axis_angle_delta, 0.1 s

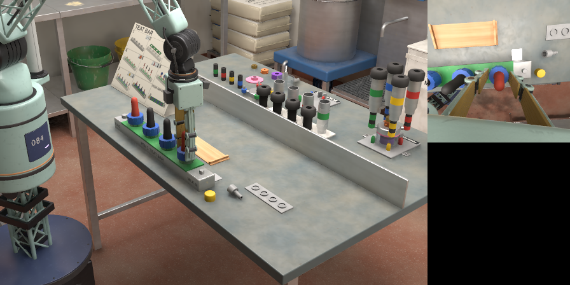R 752 -11 97, 0 0 -100, 74 -67 0, 63. Base. Camera 1460 -1376 939, -36 80 -47, 91 41 0

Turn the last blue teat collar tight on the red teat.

rotation: 0.00 0.00 1.00 20.0
base: 0.0 0.0 0.0
